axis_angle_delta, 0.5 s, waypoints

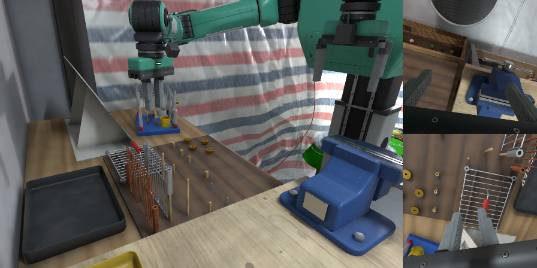R 621 -226 194, 0 0 -100, 96 27 0, 24. L 323 101 283, 0 0 -100, 0 100 0, 110. Base. Camera 911 373 387, -55 -74 -39, -81 59 2

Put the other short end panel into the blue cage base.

right position: 7.4 15.5 -1.8; rotation: 0.01 -0.02 -1.00 20.6
left position: 0.0 0.1 0.0; rotation: -0.81 0.58 -0.02 0.1
base: 0.0 0.0 0.0
